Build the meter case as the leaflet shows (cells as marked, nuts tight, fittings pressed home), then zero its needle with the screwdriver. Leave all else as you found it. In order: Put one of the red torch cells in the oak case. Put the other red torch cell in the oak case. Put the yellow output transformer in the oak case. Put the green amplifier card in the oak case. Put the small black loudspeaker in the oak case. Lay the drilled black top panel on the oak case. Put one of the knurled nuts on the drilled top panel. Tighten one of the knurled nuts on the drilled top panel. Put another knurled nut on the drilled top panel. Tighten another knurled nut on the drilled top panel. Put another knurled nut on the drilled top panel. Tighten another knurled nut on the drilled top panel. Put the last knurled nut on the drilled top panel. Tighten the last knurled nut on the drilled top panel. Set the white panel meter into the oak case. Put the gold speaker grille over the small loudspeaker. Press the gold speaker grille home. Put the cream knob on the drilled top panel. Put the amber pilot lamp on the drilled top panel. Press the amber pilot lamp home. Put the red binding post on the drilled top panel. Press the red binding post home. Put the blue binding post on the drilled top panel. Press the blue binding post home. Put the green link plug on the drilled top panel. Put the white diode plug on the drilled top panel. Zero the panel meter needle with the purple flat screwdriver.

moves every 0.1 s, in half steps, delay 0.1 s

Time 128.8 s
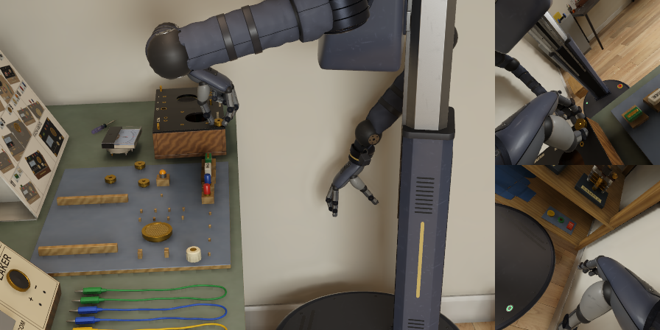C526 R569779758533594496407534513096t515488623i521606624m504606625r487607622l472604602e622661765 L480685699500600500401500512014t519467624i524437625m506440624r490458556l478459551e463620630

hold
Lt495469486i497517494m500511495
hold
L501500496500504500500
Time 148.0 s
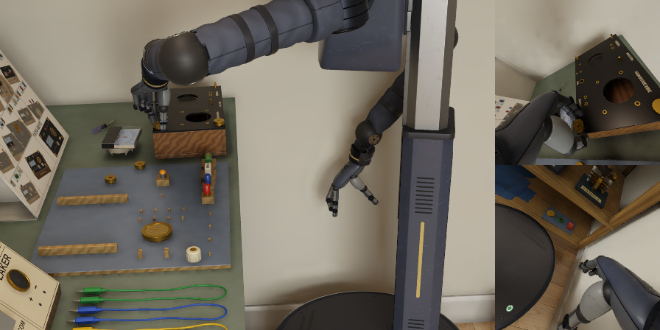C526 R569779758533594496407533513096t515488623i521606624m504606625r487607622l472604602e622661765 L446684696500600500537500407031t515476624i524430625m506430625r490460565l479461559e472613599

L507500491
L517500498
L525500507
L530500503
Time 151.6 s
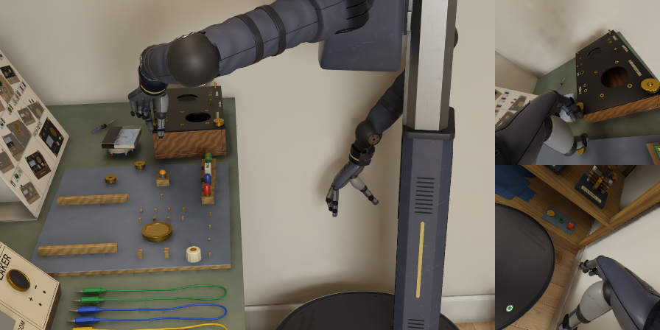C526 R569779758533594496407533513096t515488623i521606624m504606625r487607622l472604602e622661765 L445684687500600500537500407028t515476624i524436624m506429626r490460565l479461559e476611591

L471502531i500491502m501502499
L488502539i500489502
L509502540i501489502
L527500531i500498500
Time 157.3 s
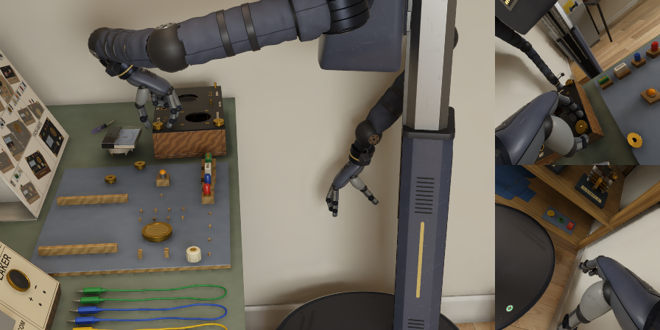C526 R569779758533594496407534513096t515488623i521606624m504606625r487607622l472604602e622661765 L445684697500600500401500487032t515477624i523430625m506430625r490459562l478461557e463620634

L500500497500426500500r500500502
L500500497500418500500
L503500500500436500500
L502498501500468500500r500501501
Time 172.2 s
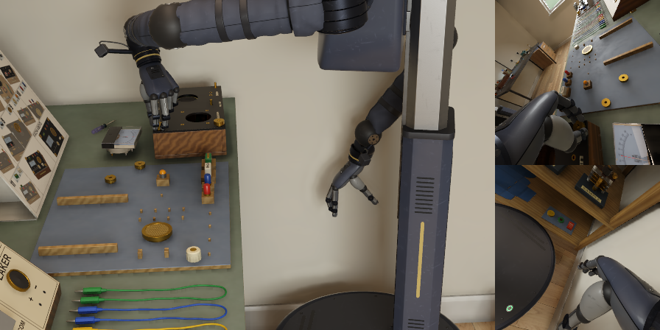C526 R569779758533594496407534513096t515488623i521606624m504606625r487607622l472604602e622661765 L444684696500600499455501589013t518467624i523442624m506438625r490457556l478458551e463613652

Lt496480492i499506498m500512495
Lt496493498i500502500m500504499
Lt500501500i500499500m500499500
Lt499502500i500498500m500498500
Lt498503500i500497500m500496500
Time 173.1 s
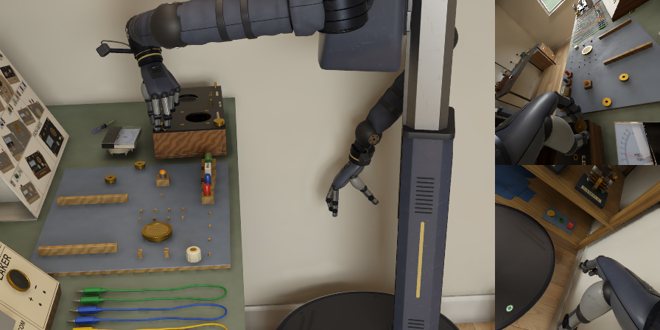C526 R569779758533594496407534513096t515488623i521606624m504606625r487607622l472604602e622661765 L445684696500600499456501590027t518475624i524434625m506431626r490457557l478459552e463613652

Lt498501500r500501504l500501504
Lm501500499r500499504
Lt500499500r500500502l500500502
L500496500
L500482500r500501501e497482500
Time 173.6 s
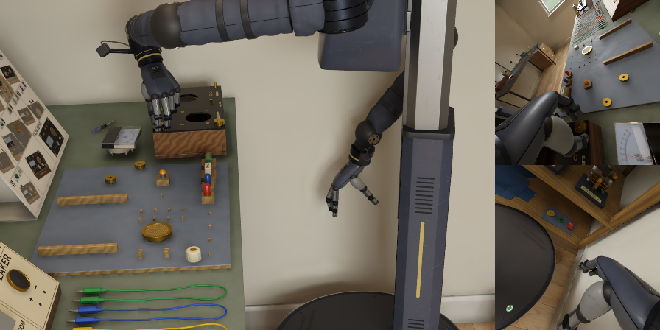C526 R569779758533594496407534513096t515488623i521606624m504606625r487607622l472604602e622661765 L445684696500600499456501590032t515477624i524430625m506430625r490458563l478461557e463613652

L500466500r500501502l501500502e496464499
L500458500e496458499
L500460500e498466493
L500476500501500498500e499478494
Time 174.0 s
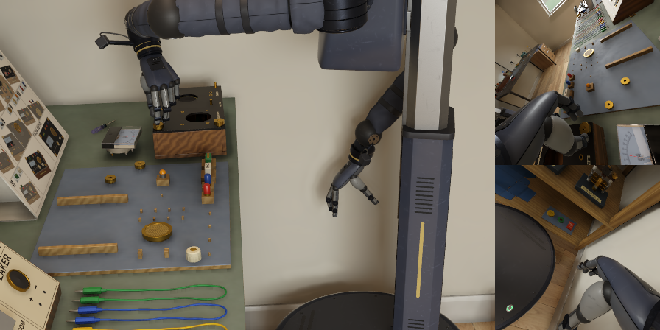C526 R569779758533594496407534513096t515488623i521606624m504606625r487607622l472604602e622660765 L445678696500600499456500590031t515477624i524430625m507430625r490460565l479461559e462607652

L500492500e500494497
L500500500500500500500
hold
L500498500 B500500499
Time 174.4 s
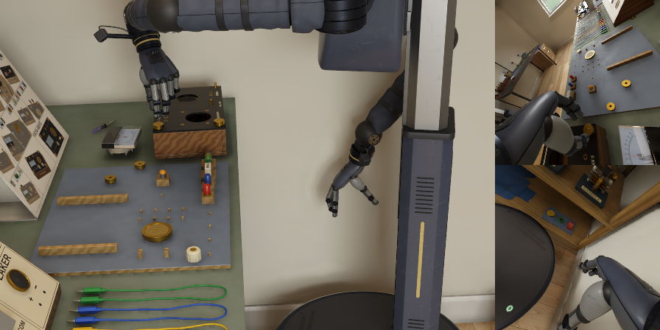C526 R569779758533594496407534513096t515488623i521606624m504606625r487607622l472604602e622661765 L445675696500600500456500590031t515477624i524430625m507430625r490460566l479461560e462605651

B500500489
B500500472
L500500503 B500500454
R502500501 B500500445
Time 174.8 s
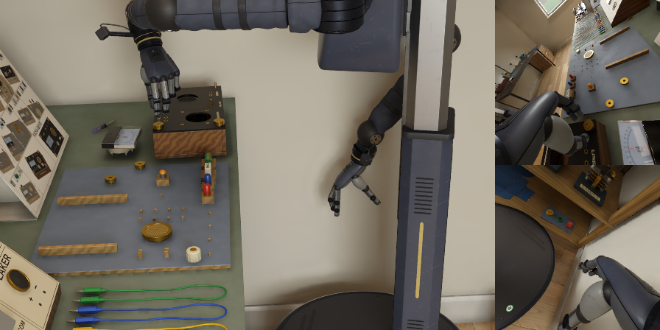C526 R572779758533594495407534516096t515488623i521606624m504606625r487607622l472604602e625661763 L445675700500600500459500591031t515477624i524430625m507430625r490460566l479461560e460605655

L502500504 B500500445
B500500454
B500500471
L498500496
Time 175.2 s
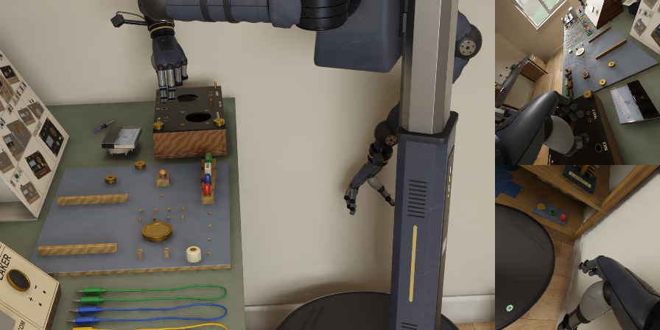C526 R583779757532594489411534530096t515488623i521606624m504606625r487607622l472604602e636661754 L449675721500600500474500597031t515477624i524431625m507430625r490460566l479461560e456605673

L498500496
hold
hold
hold
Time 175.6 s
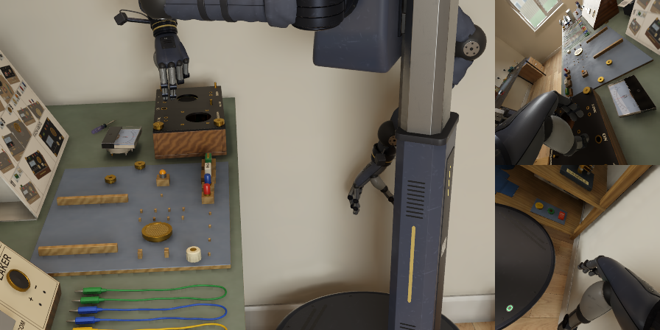C526 R584779757532594489411534532096t515488623i521606624m504606625r487607622l472604602e637661753 L449675723500600500476500597031t515477624i524431625m507430625r490460566l479461560e456605675

L498488493500490500500i500499500
L494478485500480500500
L488484476500470500500
L487498472500464500500
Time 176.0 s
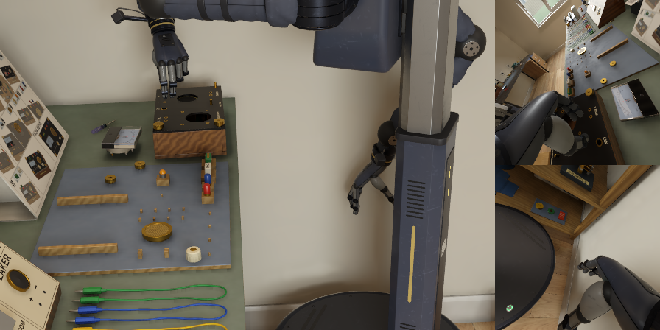C526 R584779757532594489411534532096t515488623i521606624m504606625r487607622l472604602e637661753 L448672721500600500466500594032t515477624i524430625m507430625r490460566l479461560e455604671

L487506472500462500500
L487506472500462500500
L488506473500460500500e492502468
L487506472500460500500
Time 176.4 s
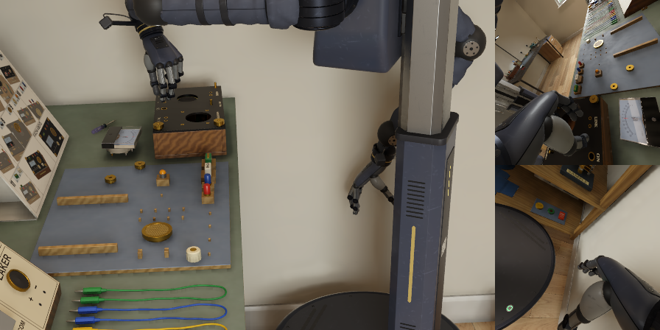C526 R584779757532594489411534532096t515488623i521606624m504606625r487607622l472604602e637660753 L445673714500600500441500581032t515477624i524430625m507430625r490460566l479461560e453606664

L487506472500462500500
L487508472501462498500
L487506472501462498500
L487506472500462500500
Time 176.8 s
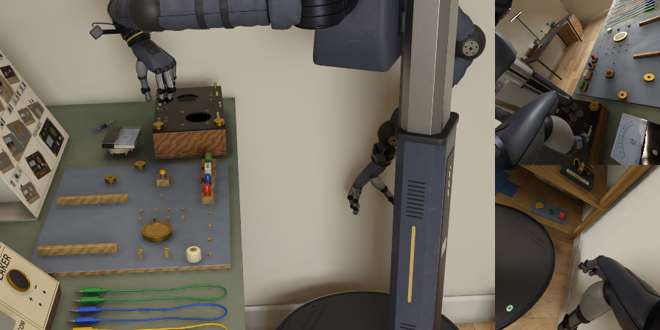C526 R584779757532594489411534532096t515488623i521606624m504606625r487607622l472604602e637660753 L443675709500600500422500563032t515477624i524430625m507430625r490460566l479461560e452607658

L488506473500462500500
L489506471500460500500e497502455
L488506470500460500500e497498455
L485506471500462500500
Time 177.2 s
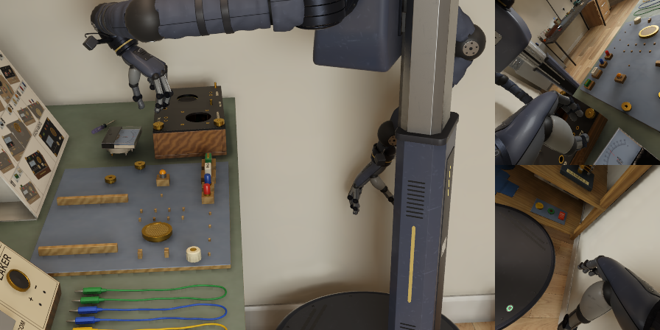C526 R584779757532594489411534532096t515488623i521606624m504606625r487607622l472604602e637660753 L440676703500600500407500538032t515477624i524430625m507430625r490460566l479461560e451609649

L487506472500462500500
L488506473500462500500
L487508472500462500500
L487506472500462500500
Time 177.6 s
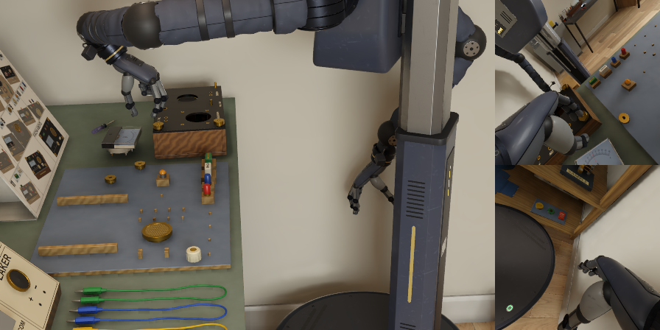C526 R584779757532594489411534532096t515488623i521606624m504606625r487607622l472604602e637661753 L437677697500600500400500509032t515477624i524430625m507430625r490460566l479461560e451610639

L487506472500462500500
L487506472500460500500e507498455
L489506471500460500500
L489506471502462501500
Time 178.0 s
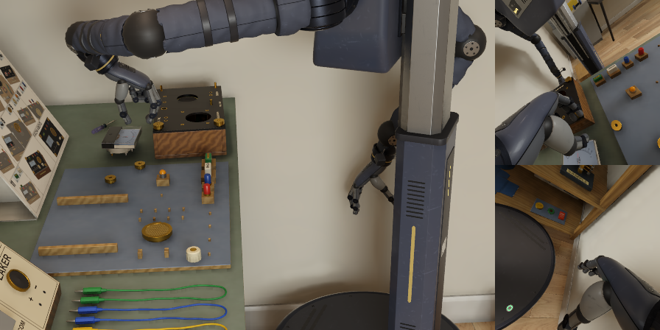C526 R584779757532594489411534532096t515488623i521606624m504606625r487607622l472604602e637661753 L434679691500600499402500480032t515477624i524430625m507430625r490460566l479461560e453611629

L488508470502462501500
L487506472500462500500
L487506472501462498500
L488506473500462500500
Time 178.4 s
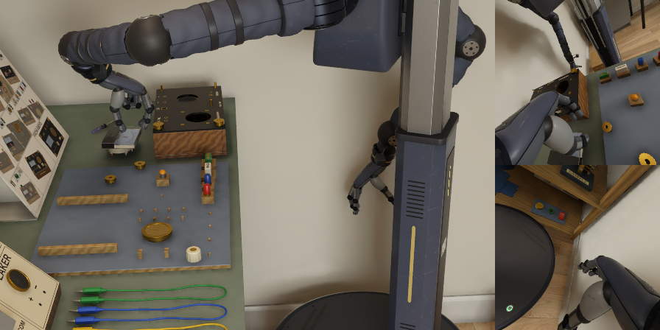C526 R584779757532594489411533532096t515488623i521606624m504606625r487607622l472604602e637660753 L432680685500600500412500453032t515477624i524430625m507430625r490460566l479461560e455611619

L487506472500462500500e516496457
L487506472500462500500e516490460
L487504472500460500500
L488504473502460501500
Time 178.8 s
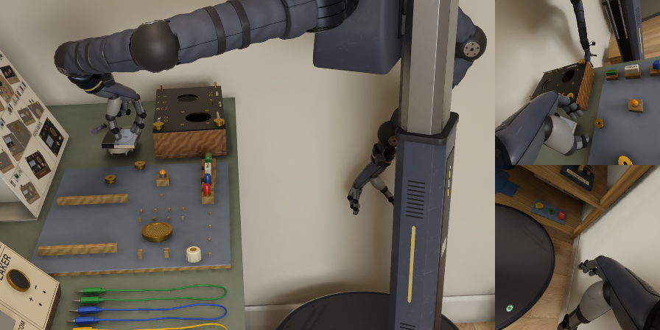C526 R584779757532594489411533532096t515488623i521606624m504606625r487607622l472604602e637661753 L428682678500600500431500427032t515477624i524430625m507430625r490460566l479461560e460610607

L488508473502462501500
L487508472500462500500
L487506472500462500500
L488506473500462500500
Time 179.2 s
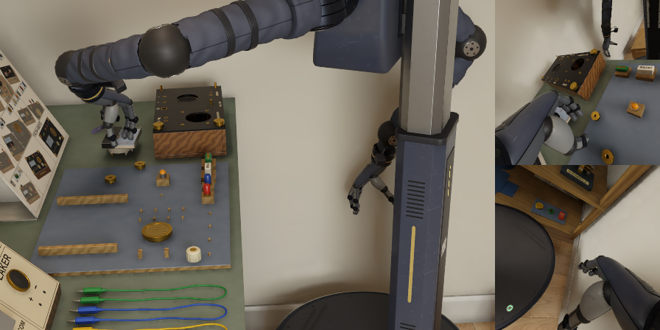C526 R584779757532594489411534532096t515488623i521606624m504606625r487607622l472604602e637661753 L426683673500600500452500412032t515477624i524430625m507430625r490460566l479461560e464610601

L488506473500462500500
L488506470500462500500
L488508470500460500500
L488510473500462500500e520488475
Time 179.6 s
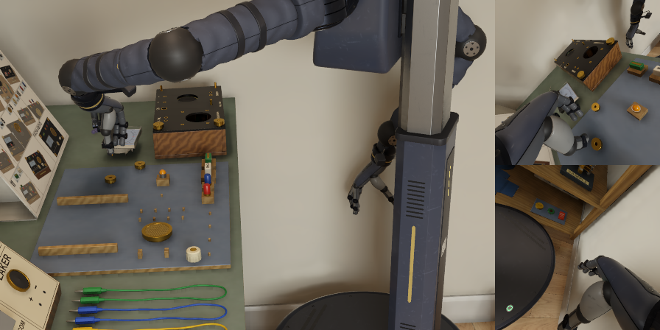C526 R584779757532594489411534532096t515488623i521606624m504606625r487607622l472604602e637661753 L423684666500600500483500401032t515477624i524430625m507430625r490460566l479461560e471610592

L490516480500470500500e512490484
L493520487499480502500e511502489
L496516492499490502500e508508493
Le500502500
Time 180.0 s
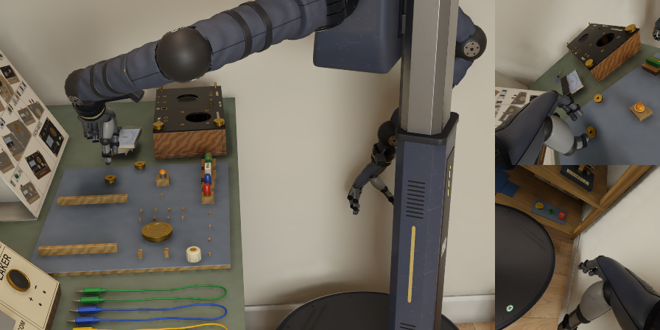C526 R584779757532594489411534532096t515488623i521606624m504606625r487607622l472604602e637660753 L421688662500600500503500400032t515477624i524430625m507430625r490460566l479461560e473609589

hold
hold
L502500501
hold
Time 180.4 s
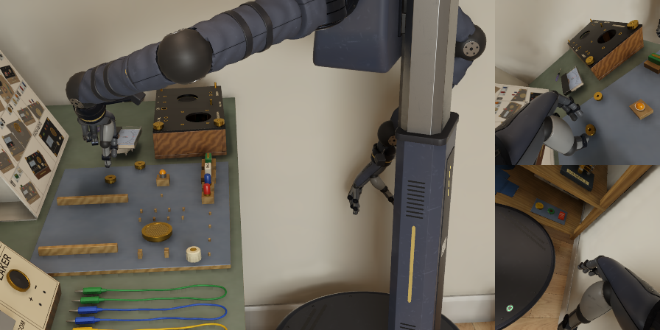C526 R584779757532594489411534532096t515488623i521606624m504606625r487607622l472604602e637661753 L421688662500600500503500400032t515477624i524430625m507430625r490460566l479461560e473609590

L500512500
L499532502
L499544502
L497542500
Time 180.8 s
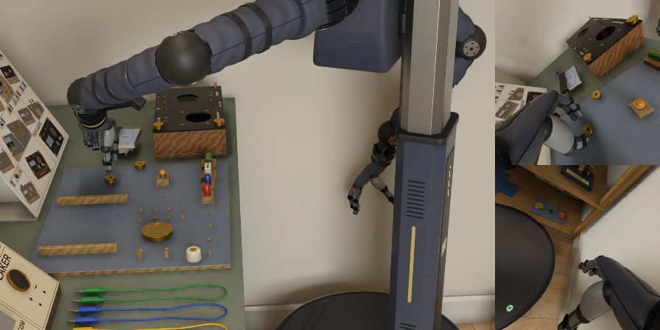C526 R584779757532594489411533532096t515488623i521606624m504606625r487607622l472604602e637661753 L421693662500600500503500400032t515477624i524430625m507430625r490460566l479461560e472610590

L499536502
L500530500
L500522500502500501500
hold
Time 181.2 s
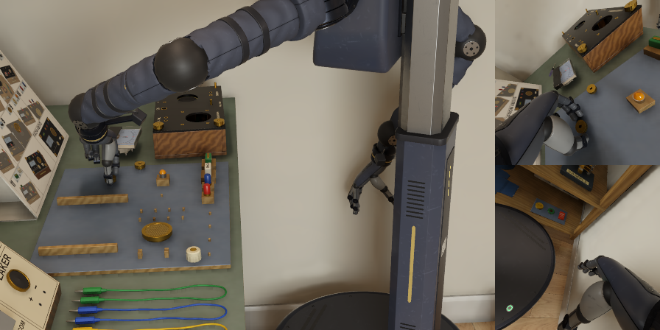C526 R584779757532594489411534532096t515488623i521606624m504606625r487607622l472604602e637661753 L420700662500600500503500400032t515477624i524430625m507430625r490460566l479461560e471614593

hold
hold
Lt500491500i500508500m500508501
Lt500488500i500512500m500511501
Lt500488500i500512500m500511500
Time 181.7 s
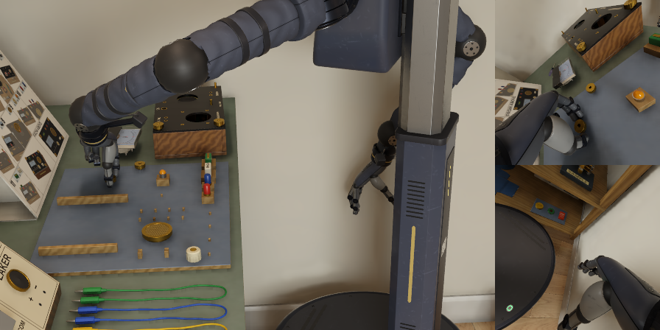C526 R584779757532594489411534532096t515488623i521606624m504606625r487607622l472604602e637661753 L420701662500600500503500400025t515473625i524433626m507433626r490460566l479461560e471615593

Lt500495498i500502499m500502498
Lt501487496i499503498m499504497r500500498l500500498
Lt502480492i498506496m499507495r500500497
L501484506t502480493i498508497l501500497
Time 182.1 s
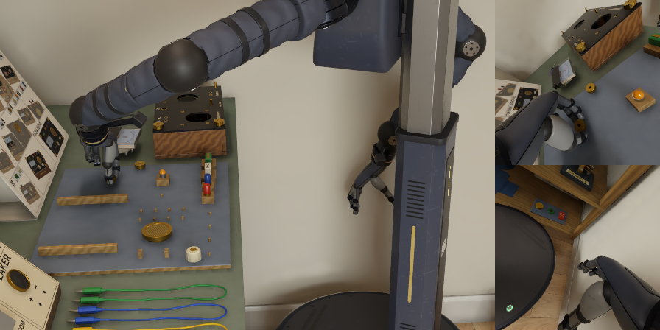C526 R584779757532594489411534532096t515488623i521606624m504606625r487607622l472604602e637661753 L420701662500600500503500400017t516469624i524437625m506436625r490460564l479461558e471615593

L503456515500498500500i498510497m500510496r500500497e498474496
L509442540500490500500r500500497l501500498e498468496
L515452575500480500500t501483494l500500498e486472512
L521468600500474500500r500500497l500500498e475480529
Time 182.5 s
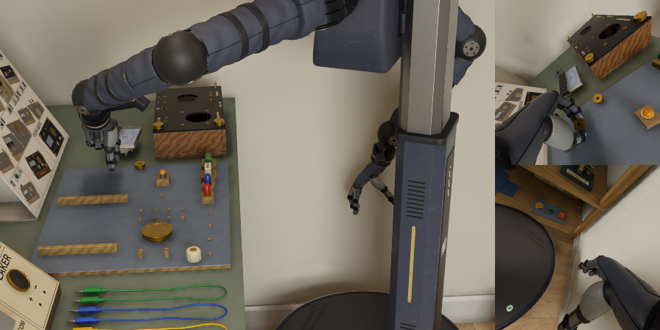C526 R584779757532594489411533532096t515488623i521606624m504606625r487607622l472604602e637661753 L422692668500600500509500400016t516468624i524437625m506436625r490460561l479461556e471611592

L522476608500472500500e464480546
L524478610501470498500t500482494r500500497l500499498e461470553
L524480610501470498500e457476568
L524480610500472500500e460484570
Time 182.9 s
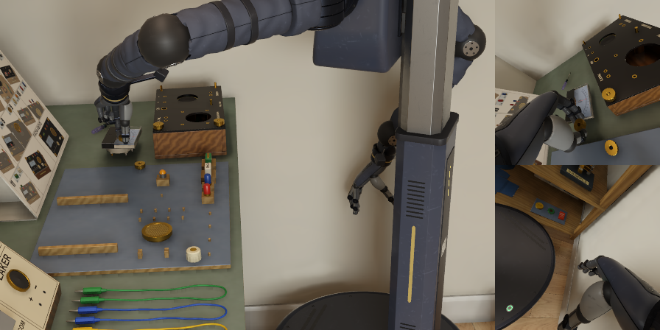C526 R584779757532594489411534532096t515488623i521606624m504606625r487607622l472604602e637661753 L426687691500600500529500404016t516468624i524437625m506437625r491460559l479460554e464605601

L525482608500472500500r499499498l500499498e464498576
Re503502500 L522482608500470500500e467508578
L520480607502470501500e472516585
L522480608502470501500r500498499l500499499e475516590
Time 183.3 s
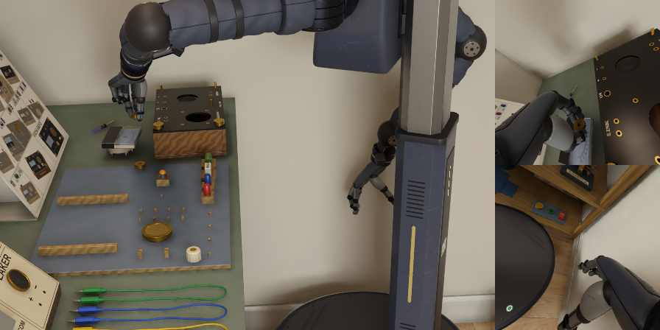C526 R584779757532594489411534532096t515488623i521606624m504606625r487607622l472604602e637661753 L431683715500600500548500412016t515468624i524437625m506437625r490459557l478459552e455604617

L522482608500470500500e480514601
L524482610500472500500e486514606
L524480610500472500500e494510609
L523482604500472500500e501506612
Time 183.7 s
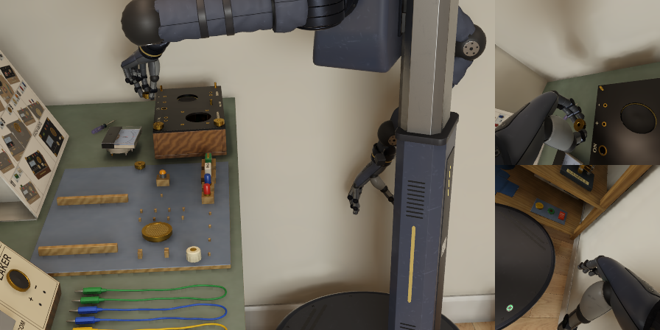C526 R584779757532594489411534532096t515488623i521606624m504606625r487607622l472604602e637660753 L436680738500600500565500424016t515468624i524437625m506437625r490457556l478458551e451607639

L521482597502474501500e509502606
L517492579502480501500
L512508553500486500500
L506514525
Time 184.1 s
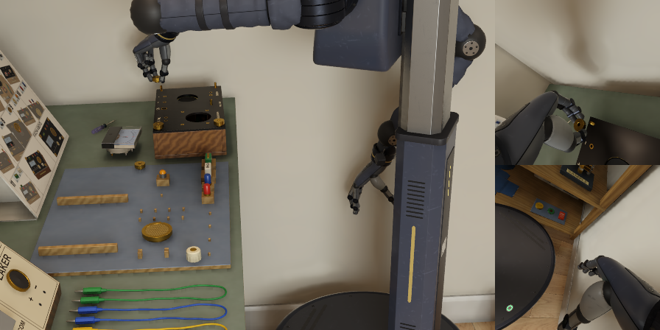C526 R584779757532594489411534532096t515488623i521606624m504606625r487607622l472604602e637660753 L441678758501600500578499438016t515468624i524437625m506437625r490457556l478458551e453610664

L501508508
L500500500502500501500
hold
hold
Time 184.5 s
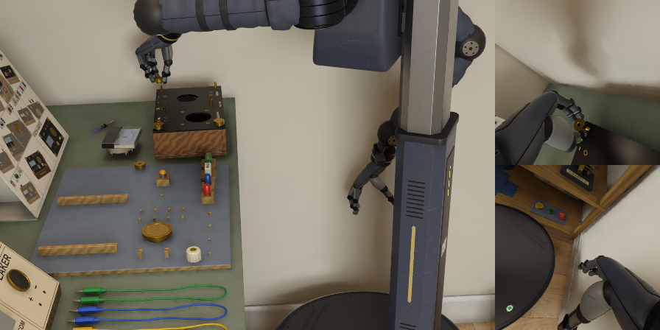C526 R584779757532594489411534532096t515488623i521606624m504606625r487607622l472604602e637660753 L441679759500600500579500438016t515468624i524437625m506437625r490457556l478458551e453610665

L503506500
L507512501500500503500
L507512501
L503508500
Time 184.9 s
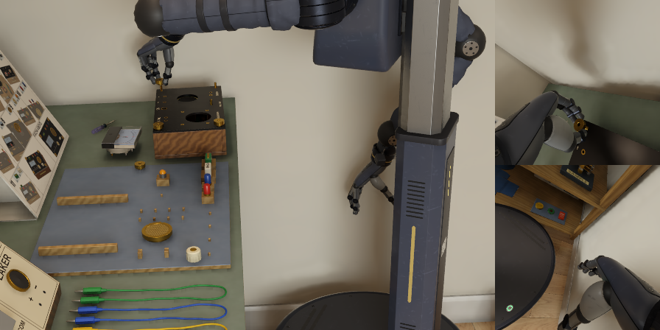C526 R584779757532594489411534532096t515488623i521606624m504606625r487607622l472604602e637660753 L442680759499600501579501438016t515468624i524437625m506437625r490457556l478458551e454611665

L501510498
L501512498
L500512500
L500512500
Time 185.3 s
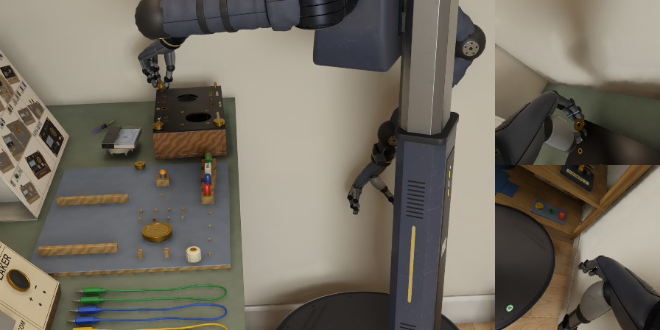C526 R584779757532594489411534532096t515488623i521606624m504606625r487607622l472604602e637660753 L442683759499600501579501438016t515468624i524437625m506437625r490457556l478458551e454613665

Lt499482494
hold
hold
L500500500498500499500t500487496i499508498m500508497
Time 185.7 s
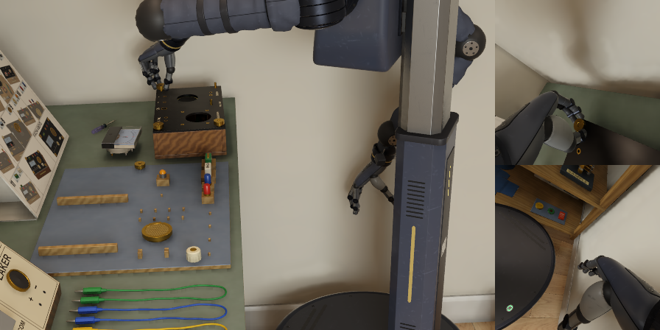C526 R584779757532594489411534532096t515488623i521606624m504606625r487607622l472604602e637660753 L442684759499600501579501438016t515468624i524437625m506436625r490457556l478458551e454614666

Lt500495499i500503499m500503499
Lt500501500i500499500m500499500
Lt500502500i500497500m500498500
Lt500503500i499496500m500497500
Lt500504500i500496500m500496500
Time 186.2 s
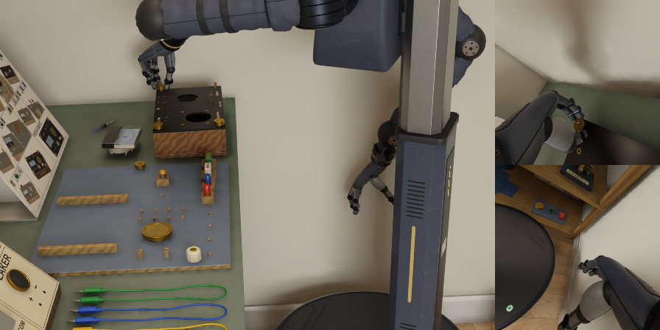C526 R584779757532594489411534532096t515488623i521606624m504606625r487607622l472604602e637660753 L442684759499600500579500438021t515471624i524434625m506434625r490457556l478458551e454614666

Lt500505500i500496500m500495500r500500503l500502504
L500498500m500497500r500501504l500501503
Lt500503500r500502507l501502506
Lr500501504l500500503
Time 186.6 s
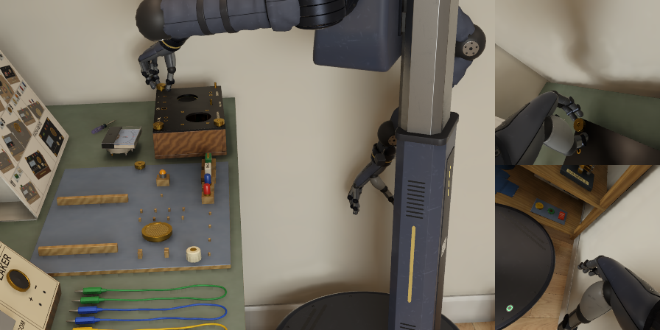C526 R584779757532594489411534532096t515488623i521606624m504606625r487607622l472604602e637660753 L442684759500600500579500438030t515475624i524430625m506430625r490458559l478459554e454614666

L502498497r500500504l500500503
L508496493r500500502l500500502
L511496499r500500502
L515498514r500500502
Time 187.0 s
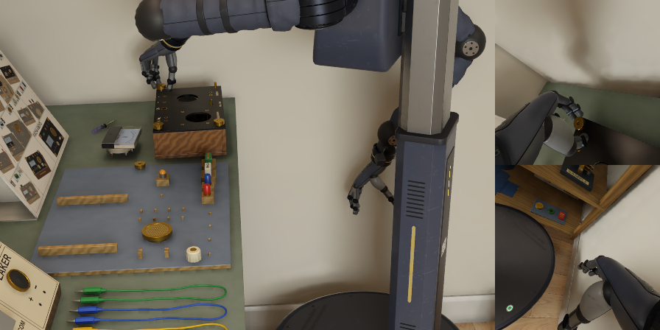C526 R584779757532594489411534532096t515488623i521606624m504606625r487607622l472604602e637660753 L443683759499600500579501438031t515476624i524430625m506429625r490459564l478460558e454613665

L521500522r500500502l501500501e506498522
L530500516m500503499e504494518
L530500503r500501501l500501501
L529500489l500501501
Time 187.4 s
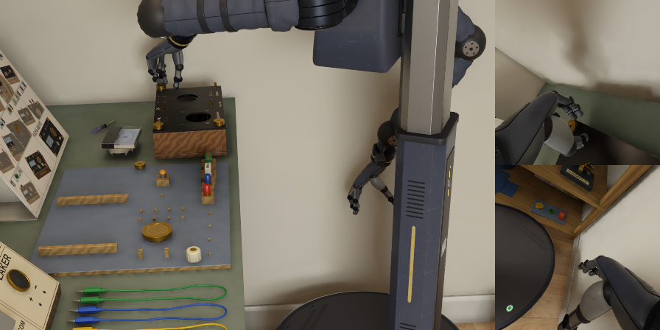C526 R584779757532594489411534532096t515488623i521606624m504606625r487607622l472604602e637661753 L448683762499600500579500438032t515476624i524430625m506429625r490459566l479460559e455613669

L518502476m500503500
L509502469
L496502469
L481502470498498499500
